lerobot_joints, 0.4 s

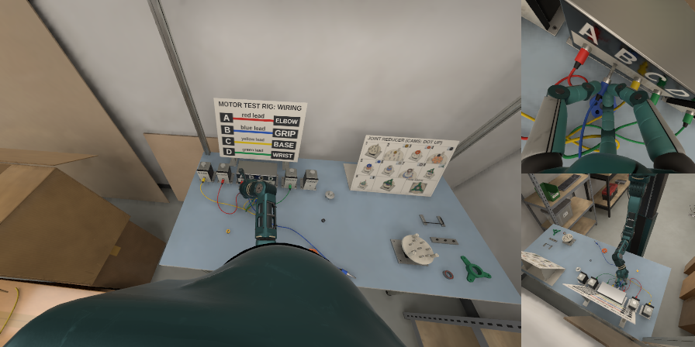R joints -16 11 87 42 -70 76, 537 196 54, 53 12 -84, 23 -97 0, 5, tips 0 -21 151, 6 4 154, -4 2 152. Torso joints 716. Base. Camera 100 21 822, 57 17 -81, 29 -96 0
{"j1.pos": -15.7, "j2.pos": 11.3, "j3.pos": 87.4, "j4.pos": 41.6, "j5.pos": -70.1, "j6.pos": 76.0, "grip.pos": 3, "thumb_x.pos": 0.0, "thumb_y.pos": -21.1, "thumb_z.pos": 150.7, "index_x.pos": 6.2, "index_y.pos": 3.6, "index_z.pos": 153.9, "middle_x.pos": -3.7, "middle_y.pos": 2.1, "middle_z.pos": 151.6, "t1.pos": 716.2, "forward.pos": 0.0, "left.pos": 0.0, "turn_left.pos": 0.0}

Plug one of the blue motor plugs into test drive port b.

{"j1.pos": -15.5, "j2.pos": 14.4, "j3.pos": 83.4, "j4.pos": 41.9, "j5.pos": -69.5, "j6.pos": 75.1, "grip.pos": 13, "thumb_x.pos": 0.0, "thumb_y.pos": -4.7, "thumb_z.pos": 142.5, "index_x.pos": -22.0, "index_y.pos": -12.6, "index_z.pos": 130.7, "middle_x.pos": 20.5, "middle_y.pos": -12.0, "middle_z.pos": 132.4, "t1.pos": 716.2, "forward.pos": 0.0, "left.pos": 0.0, "turn_left.pos": 0.0}
